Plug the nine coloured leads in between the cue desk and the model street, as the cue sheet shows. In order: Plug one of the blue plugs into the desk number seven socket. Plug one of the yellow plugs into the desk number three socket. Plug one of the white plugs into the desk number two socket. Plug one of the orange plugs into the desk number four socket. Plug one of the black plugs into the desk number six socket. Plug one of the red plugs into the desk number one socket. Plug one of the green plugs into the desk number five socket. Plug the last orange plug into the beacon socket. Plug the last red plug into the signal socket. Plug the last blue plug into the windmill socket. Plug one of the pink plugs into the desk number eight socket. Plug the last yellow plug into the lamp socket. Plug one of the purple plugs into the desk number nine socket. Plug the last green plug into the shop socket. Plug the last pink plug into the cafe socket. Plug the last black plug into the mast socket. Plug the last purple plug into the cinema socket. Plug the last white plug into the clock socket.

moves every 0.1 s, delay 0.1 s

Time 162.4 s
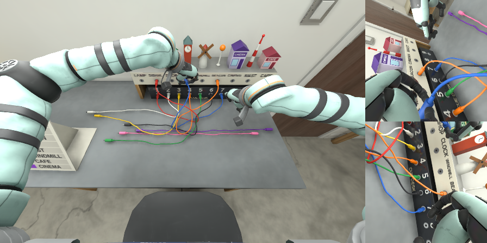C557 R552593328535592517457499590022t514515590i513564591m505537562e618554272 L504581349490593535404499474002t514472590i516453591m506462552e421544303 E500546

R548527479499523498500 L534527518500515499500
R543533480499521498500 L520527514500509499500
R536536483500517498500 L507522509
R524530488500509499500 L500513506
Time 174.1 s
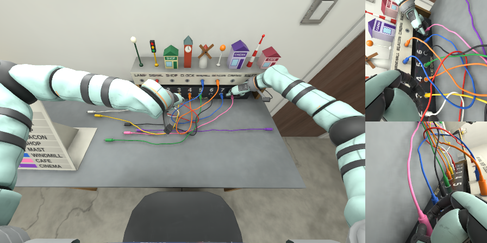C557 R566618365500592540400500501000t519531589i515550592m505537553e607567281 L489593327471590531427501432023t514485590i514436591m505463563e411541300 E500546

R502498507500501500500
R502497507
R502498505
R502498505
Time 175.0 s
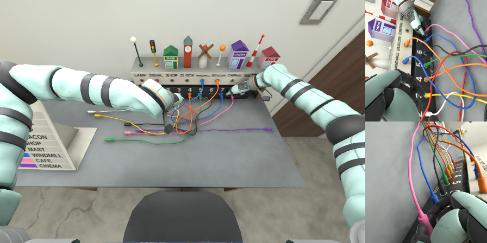C557 R567617367500592540400500501000t519531589i515550592m505537553e606567282 L489593328471590531427501432024t513486591i514435591m505463563e411541300 E500546

R501498498t500498500i499501500
R501496497t500498500i500501500
R500492496t500497500i500502499
R500484493t498491501i499508499m500499503e505489499
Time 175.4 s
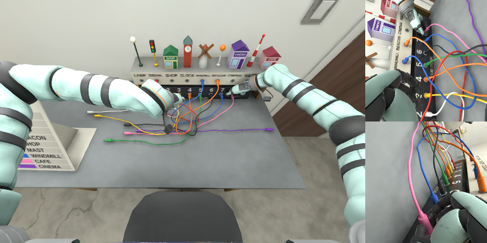C557 R567617365501592539400500502004t519529589i515553593m505537553e607566280 L489594327471591531427500432029t512489591i513432591m505463563e411541299 E500546

R499475490500501500500t496490500i498512498m500499506
R498464483500505500500t496490501i499509499m500499507
R496455476500511500500t497493501i500504500
R493452466500519500500m500500504
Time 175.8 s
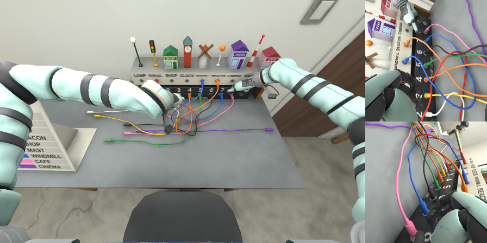C557 R566607361502592540400500506018t516520589i514563591m505536558e613559277 L489594327471591531427500432029t512489591i513432591m505463563e410541299 E500546

R489454458501525500500
R485465452501527500500t499499500
R483478449500528500500
R483496452500529500500
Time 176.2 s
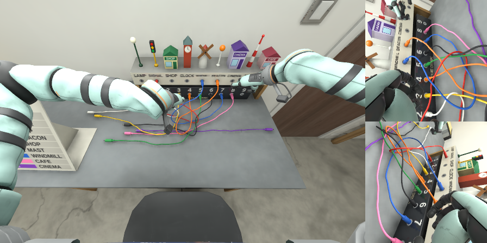C557 R563589344517591538408500540022t514516590i514564591m505536562e623542264 L489594327471590531427500432029t512489591i513432591m505463563e410541300 E500546

R485509459501527500500
R489514473501517500500
R494513485500507501500
R497507493
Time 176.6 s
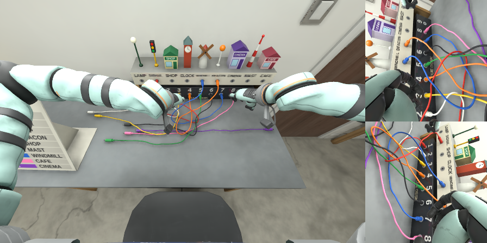C557 R557591327530590531429500570022t513515590i514564591m505536562e624540262 L489594327471591531427500432029t512489591i513432591m505463563e411541300 E500546

hold
hold
hold
R499499499 B500497500
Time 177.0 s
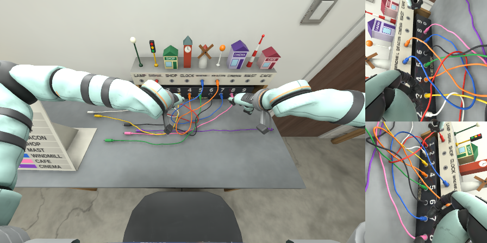C557 R556593326529591530430499571022t513515590i514564591m505536562e624541262 L489594327471590531427500432029t512489591i513432591m505463563e410541300 E500546

B500487500
B500474500
B500461500
B500451500
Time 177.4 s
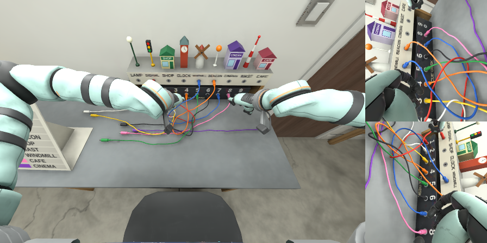C557 R557593326530591530430500571022t513515590i514564591m505536562e625541262 L490594327472591531427501432029t512489591i513432591m505463563e411541300 E500546

B500444501
B500441501
B500441500
B500446500
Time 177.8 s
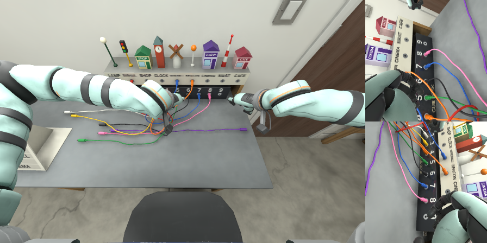C557 R556594326529591530430499571022t513515590i514564591m505536562e620541262 L489594327471590531427500432029t512489591i513432591m505463563e407541300 E500546

B500454500
R497497499500500499500 B500464500
B500476500
hold
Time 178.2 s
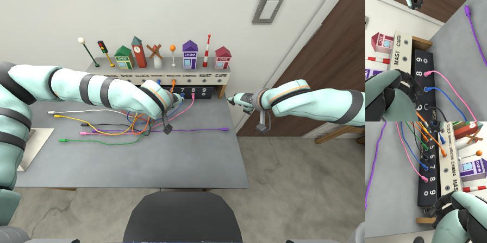C557 R555593326529591530430499571022t513515590i514564591m505536562e621541262 L488594327471590531427500432029t512489591i513432591m505463563e407541300 E500546

hold
hold
hold
hold
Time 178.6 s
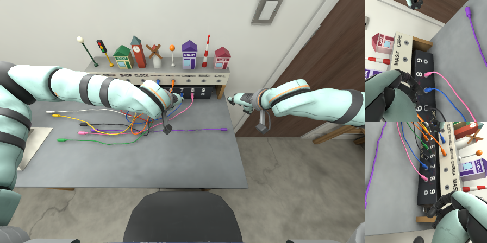C557 R556593326530591530430500571022t513515590i514564591m505536562e625541262 L489594327472591531427501432029t512489591i513432591m505463563e411541299 E500546

hold
R500499499
hold
hold
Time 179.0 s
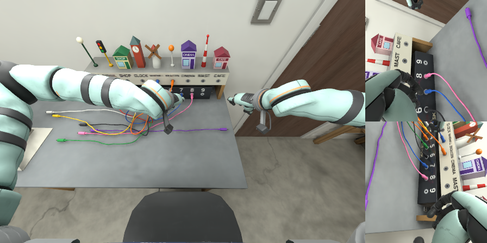C557 R556593326530591530430500571022t513515590i514564591m505536562e624541262 L489594327471590531427500432029t512489591i513432591m505463563e410541300 E500546

hold
L490496500t500498500i500503500
L478494501i500502500
L461493502t501493499i501507499m500500498
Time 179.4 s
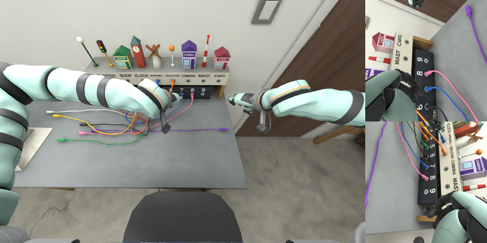C557 R556593326530591530430500571022t513515590i514564591m505536562e624541262 L485593328471590531427500432028t512489591i513433591m505463563e409540299 E500546

L446493504t501497500i500501500m500501500
L440495504t501494499i501506499m500500499
L440497504t500501500i500500501m500500501
L441498505t500499500i500503500m501500500
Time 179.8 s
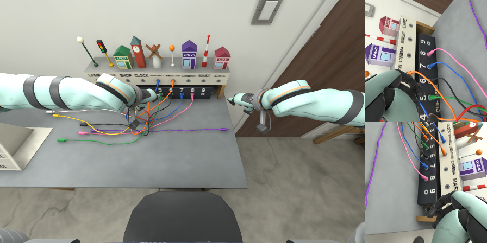C557 R556593326530591530430500571022t513515590i514564591m505536562e624541262 L463591330472590532427501432020t513483590i514438590m505463562e389538286 E500546

L442498505t500502501i499498501m500500501
L441500505
L441500505500498500500t500501500
L441501505500491500500i500499500
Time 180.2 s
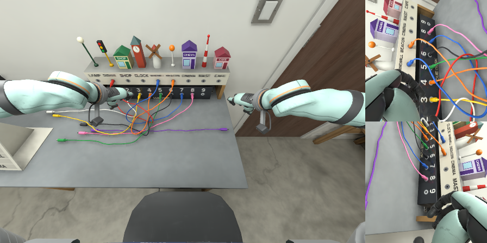C557 R556593326530591530430500571022t513515590i514564591m505536562e624541262 L436591333471590531427501432022t513485591i513437591m505463563e374534265 E500546

L442502505500484500500
L443503505500480500500
L442504505500479501500
L442506505500479501500
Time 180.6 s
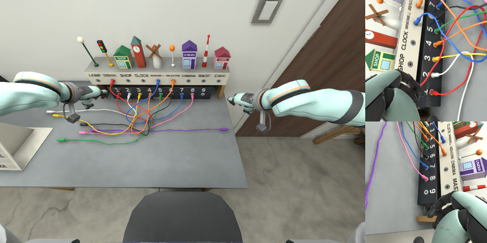C557 R556593326530591530430500571022t513515590i514564591m505536562e624542262 L410593336465591523446501416022t513485590i513436591m505463563e369531252 E500546

L442507505500479501500
L443508504500479500500
L443509504500479500500
L443511505500479501500e501503507
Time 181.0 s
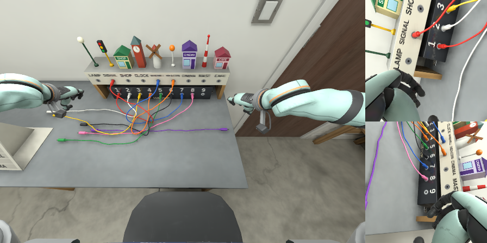C557 R556593326530591530430500571022t513515590i514564591m505536562e624542262 L384597338460591511475501403022t513485590i513436591m505463563e368530248 E500546

L444514505500478501500
L445516505500477501500
L446520505500477501500
L449525505500476501500
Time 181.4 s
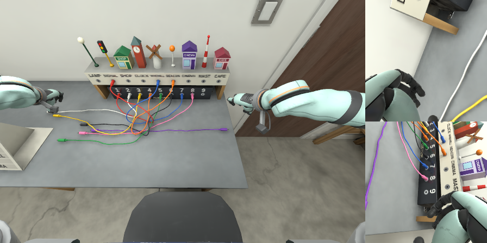C557 R556594326530591530430500571022t513515590i514564591m505536562e624542262 L358604341458591496508500400022t513485590i514436591m505463563e368533251 E500546

L455528504500476501500
L470524503501482501500
L484517501501488501500
L495508500500494501500
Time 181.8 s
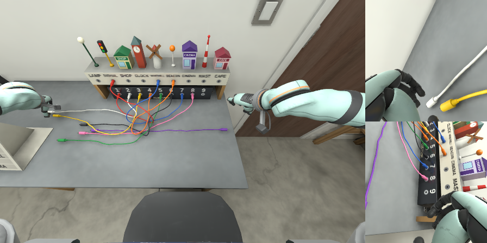C557 R556594326530591530430500571022t513515590i514564591m505536562e625542262 L341616342462591484538500408022t513485590i514436591m505463563e371542259 E500546

L501502500
hold
hold
hold
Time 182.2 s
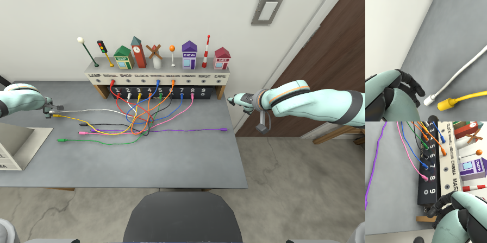C557 R556594326530591530430500571022t513515590i514564591m505536562e624542262 L340617342461591482541500409022t513485590i514436591m505463563e371544262 E500546

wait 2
L502498500
hold
L502498499
hold
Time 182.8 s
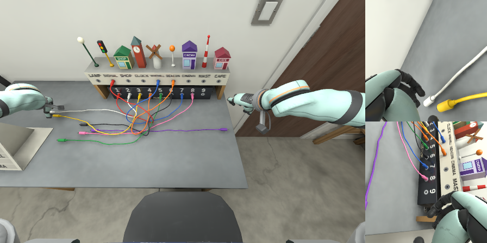C557 R556594326530591530430500571022t513515590i514564591m505536562e625542262 L340617343461591482541500409022t513485590i514436591m505463563e371544262 E500546

hold
L501501498500503500500t501496500i501505500
L501504498501507500500
L501505497501507500500i501505500
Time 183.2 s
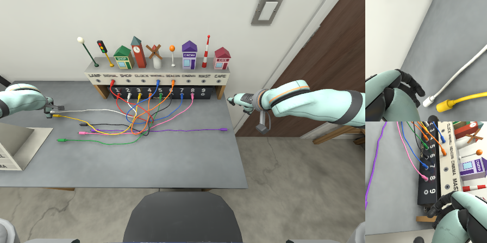C557 R556594326530591530430500571022t513515590i514564591m505536562e624542262 L341618342461590483539500408021t513484590i514437591m505463563e371544262 E500546

L501505497500507500500t500497500i500505500
L501506498500506500500i500505500
L501507499500504500500t500498500i500505500
L502509499t501497500i501505500
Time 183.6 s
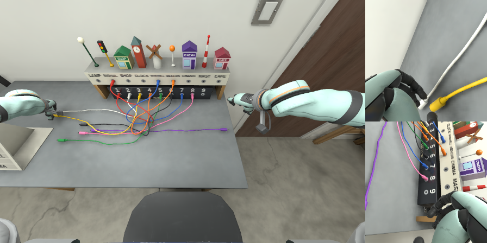C557 R556594326530591530430500571022t513515590i514564591m505536562e625542262 L341621342459590488529500404014t514480590i514444591m505463563e370545260 E500546

L501510499t501497500i501505500
L500507499t501496500i501505500
L501504499t500496500i500505500
Li500505500
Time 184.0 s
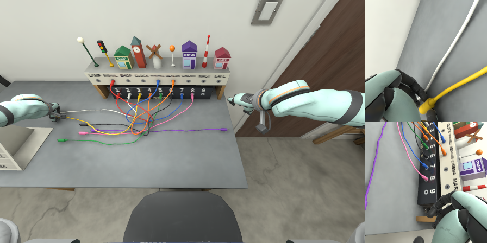C557 R556594326530591530430500571022t513515590i514564591m505536562e625542262 L341626342459591488528500404008t515476591i515449592m505463563e371547261 E500546

Lt500499499i500502499
Lt501492497i502508496m500500498
Lt502486493i503513492m500500497
Lt502485492i503515491
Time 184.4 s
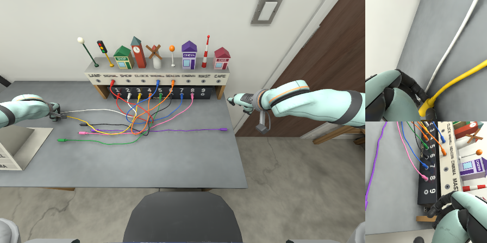C557 R556594326530591530430500571022t513515590i514564591m505536562e624542263 L341626342459591488528500404004t514474590i515451591m505463562e371547261 E500546

Li503514492m500500497
Lt501487494m500500497
Li503515492
L500499499t501487494m500500497
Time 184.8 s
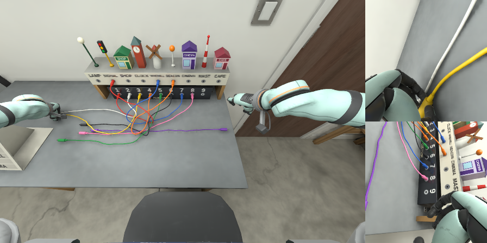C557 R556594326530591530430500571022t513515590i514564591m505536562e624542262 L341626342459591488528500404001t515471589i515452591m505463558e371547261 E500546

R499499499 L501490499
R498499498 L501477499500501500500
R498500497500504500500 L504462499500508499500t501489495i503512493m500500498
R497500496500507500500 L507451499500516499500t500494498i501508496m500500498
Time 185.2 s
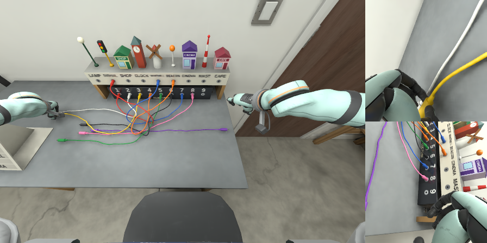C557 R556594326530591530430500571022t513515590i514564591m505536562e624542262 L341621342459591489527500404001t515471589i516452592m505463556e370545260 E500546

R496501495500508500500 L510448501501522499500t500492497i502510495m500500498
R496502496500509500500 L513450502501527499500t501490496i503511494m500499498
R496503497500510500500 L517453503500529499500t501488494i503513492
R497504497500510500500 L522456505500529499500t502487493i503514491
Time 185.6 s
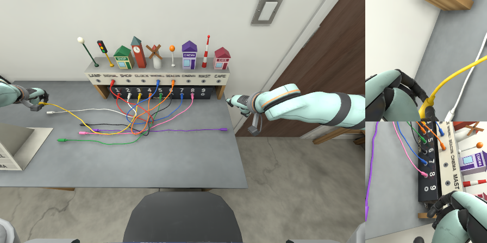C557 R554595325533591526439500579022t513515590i514564591m505536562e622544267 L345601343459591502496500400002t515472590i515452592m505463553e368534251 E500546

R497505496500510500500 L528462505500529499500t502485492i504515490
R496506496501510500500 L533467505500529498500
R496506496501510500500 L538475506499529498500
R497507496500510500500 L541482508499529499500
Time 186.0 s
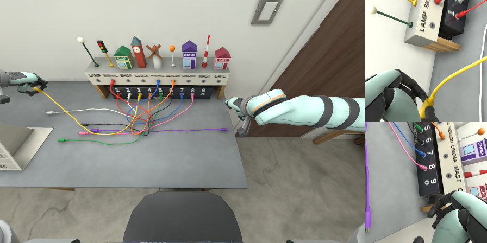C557 R553598323537591521452500588022t513515590i514564591m505536562e619548272 L357585346464592519454500411002t515472590i515453592m505462552e368529247 E500546

R497508497500509500500 L544489509499530499500e504503516
R497508497500509500500 L545495509499530498500
R498508497500510499500 L544499510499529498500
R498508497500510500500 L541503510499529499500
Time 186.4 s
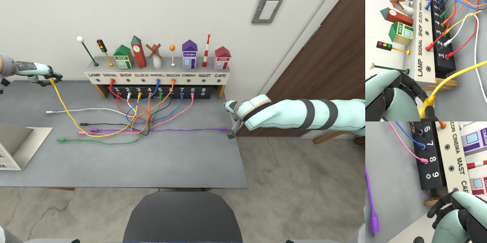C557 R551601322539591515466500594022t513515590i514564591m505536562e615551277 L376580350477592531420500440002t515472589i515453592m505462552e369530252 E500546

R498510497500510500500 L537507511499529499500
R498510497500510500500 L533511513499529499500
R498510498500510500500 L528517515500527500500e517528539
R499511498500509500500 L522523515500522500500e520533538
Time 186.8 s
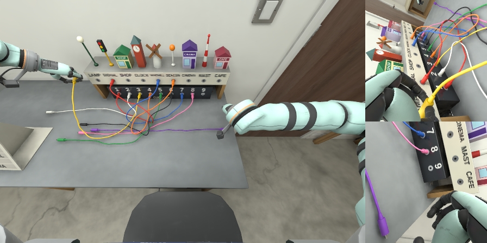C557 R550606321541591508481500598022t513515590i514564591m505536562e610555282 L393583355493593536402500481002t515472590i515453592m505462552e374537265 E500546

R499511498500509500500 L513526512499512500500e518530528
R499511497500510500500 L507523509e513523518
R499511497500509500500 L503513506e509515511
R499512498500507500500 L501503504t502487493i503514491e507509508
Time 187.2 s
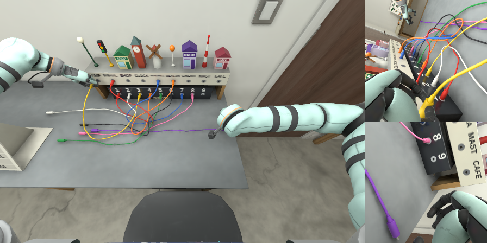C557 R549612320542591502495500600022t513515590i514564591m505536562e605559285 L399595361501593535400501502002t515472589i515453592m505462552e381549276 E500546

R499510498 L501499503t501491496i502510494e506506507
R500508498500501500500 Lt501493498i502508496e505505506
L501497500
L501498499
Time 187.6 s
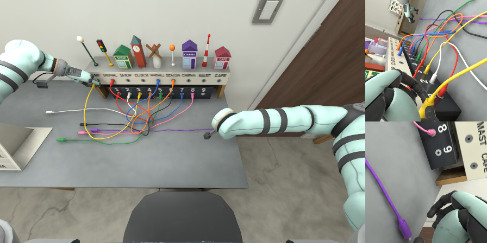C557 R549617320542591499502500600022t513515590i514564591m505536562e603562286 L399596363501593536400500502002t515472590i517453592m505462552e382552278 E500546

R501499499
L501498499
R501499499t500503500i500497500 L501498500501500500500
R500503498500501500500t501505500i500495500 L501497502502494500500t501491496
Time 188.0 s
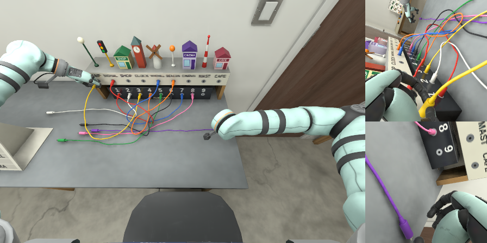C557 R549617320542591499502500600022t513515590i514564591m505536562e603562286 L399597364501593536400500501003t515473590i517453592m505462552e383553279 E500546

R499508498i500495500 L502496504503489501500
R499509498501501500500i500495500 L502496505503492501500
R499510498t500502500i500495500 L501497505
R500511498i501495500 L501498504
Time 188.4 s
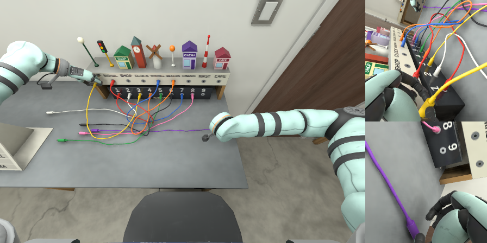C557 R548621320542591499504499600014t514520590i514558591m505536562e602564286 L400596366496592539400500491002t515472590i517453592m505462552e381552277 E500546

R501511499t500502500i501495500 L501498502t502491495i500510494
R501509499t500503500i500495500 L501498502t502489494i500511493
R500506499t500504500i500495500 Lt502487494i501513492
R500503500i500495500 L501498503t502486493i501514491
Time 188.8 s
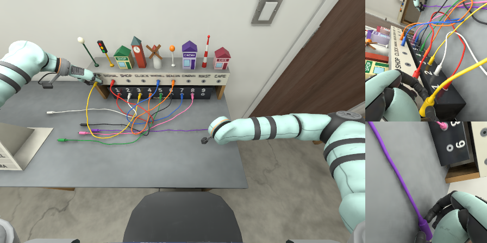C557 R548626320543590499504499600009t514523591i515552591m505536562e601568286 L399596367496592539400500491002t515472590i517453592m505462552e382553279 E500546

Rt501504500i501495500 L500499504t503484492i502516489
L500499505t503483491i503517488
Rt501500500i500500501 L500499505
Rt501505498i501495498m500500499 L500499506
